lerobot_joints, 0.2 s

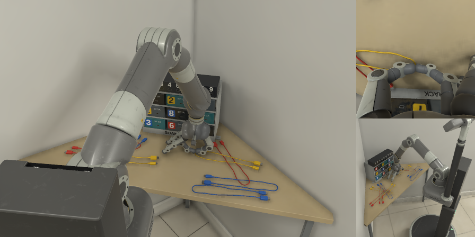R joints 14 59 -4 87 0 36 -119, 651 -179 4, 6 1 -100, 8 100 1, 0, tips 0 -11 158, 30 125 157, 0 8 161, -30 122 160. Torso joints 814. Base. Camera -419 -239 955, 80 10 -59, 12 -99 -1
{"j1.pos": 14.3, "j2.pos": 59.0, "j3.pos": -4.4, "j4.pos": 87.3, "j5.pos": 0.4, "j6.pos": 36.1, "j7.pos": -119.4, "grip.pos": 0, "thumb_x.pos": 0.0, "thumb_y.pos": -11.0, "thumb_z.pos": 158.3, "index_x.pos": 30.3, "index_y.pos": 124.7, "index_z.pos": 156.7, "middle_x.pos": 0.0, "middle_y.pos": 7.8, "middle_z.pos": 160.9, "ring_x.pos": -30.3, "ring_y.pos": 121.7, "ring_z.pos": 159.7, "t1.pos": 813.7, "forward.pos": 0.0, "left.pos": 0.0, "turn_left.pos": 0.0}

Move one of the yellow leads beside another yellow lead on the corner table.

{"j1.pos": 14.3, "j2.pos": 58.0, "j3.pos": -4.4, "j4.pos": 88.0, "j5.pos": 0.1, "j6.pos": 36.7, "j7.pos": -119.4, "grip.pos": 0, "thumb_x.pos": 0.0, "thumb_y.pos": -9.0, "thumb_z.pos": 156.4, "index_x.pos": 30.3, "index_y.pos": 123.7, "index_z.pos": 157.7, "middle_x.pos": 0.0, "middle_y.pos": 3.8, "middle_z.pos": 157.9, "ring_x.pos": -30.3, "ring_y.pos": 123.7, "ring_z.pos": 157.7, "t1.pos": 813.7, "forward.pos": 0.1, "left.pos": 0.0, "turn_left.pos": 0.0}
